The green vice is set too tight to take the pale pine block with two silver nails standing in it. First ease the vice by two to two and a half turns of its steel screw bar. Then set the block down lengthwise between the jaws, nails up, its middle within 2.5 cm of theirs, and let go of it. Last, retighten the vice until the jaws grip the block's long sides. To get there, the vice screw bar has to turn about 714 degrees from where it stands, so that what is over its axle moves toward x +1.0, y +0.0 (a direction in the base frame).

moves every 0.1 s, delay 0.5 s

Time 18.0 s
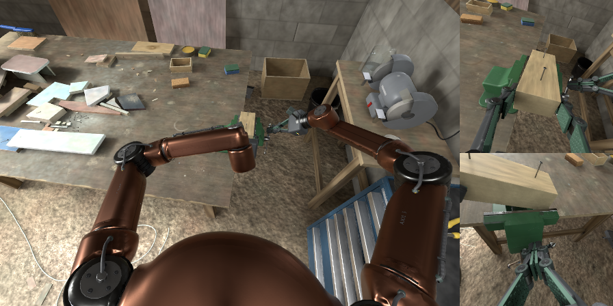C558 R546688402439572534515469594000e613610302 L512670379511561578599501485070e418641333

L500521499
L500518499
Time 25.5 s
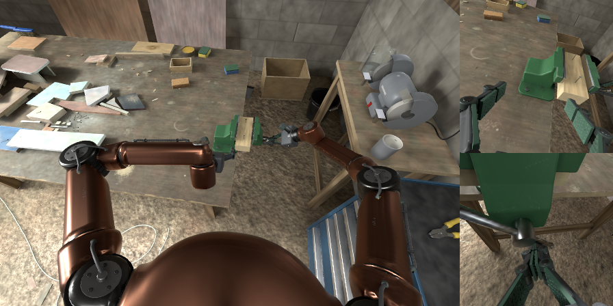C558 R545715407438572532514469594000e603634305 L483677369511562578599500485115e388629325

R491467476
R492480483
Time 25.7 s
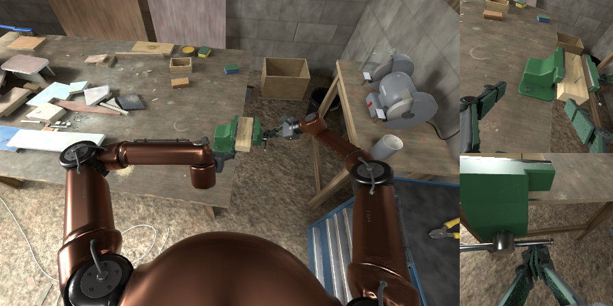C558 R546707413439572533514469594000e598632308 L483677368511562578599500485115e388629324

hold
hold
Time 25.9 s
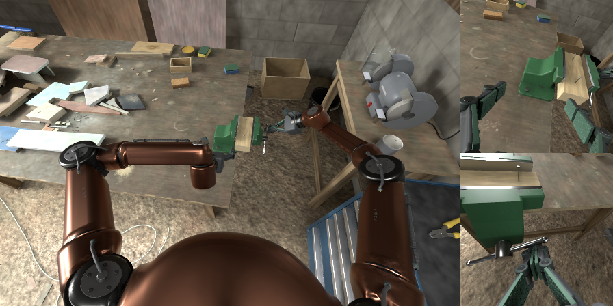C558 R546698412440573534515469594000e601625308 L482677368511562578599500485115e388629324

R498498498
hold
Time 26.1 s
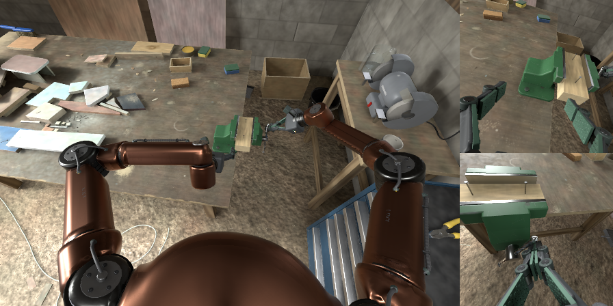C558 R545692409440572534515468594000e606618306 L482677368511562578599500485115e388629324

hold
R498497496
